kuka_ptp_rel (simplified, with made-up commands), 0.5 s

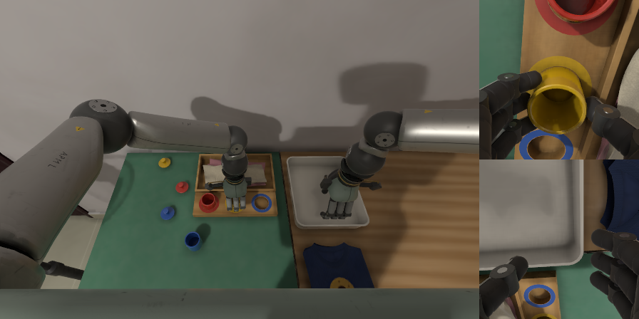R joints 97 55 -123 121 -64 -10 -28, 410 -277 174, 0 1 -100, -100 -1 0, 59, tips 0 -39 145, 23 38 147, 0 38 146, -23 37 146. L joints 77 8 -113 81 -64 -9 -10, 473 15 65, -1 1 -100, 99 10 -1, 46, tips 0 31 144, 23 -25 146, 0 -33 147, -23 -24 146. Torso joints 883. Base. Camera 128 -2 799, 58 0 -82, 0 -100 0

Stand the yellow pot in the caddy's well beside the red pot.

R: PTP_REL {A1 0.00, A2 -0.03, A3 0.01, A4 -0.08, A5 0.00, A6 0.06, A7 -0.04}
L: PTP_REL {A1 -0.76, A2 -0.30, A3 -0.43, A4 -1.26, A5 0.74, A6 -0.11, A7 -0.83}
L: GRIP(48.2)
L: SET_thumb({thumb_x 0.0, thumb_y 13.0, thumb_z 3.0})
L: SET_index({index_x 0.0, index_y -4.5, index_z 0.9})
L: SET_middle({middle_x 0.0, middle_y -14.2, middle_z 2.3})
L: SET_ring({ring_x 0.0, ring_y -3.6, ring_z 0.7})
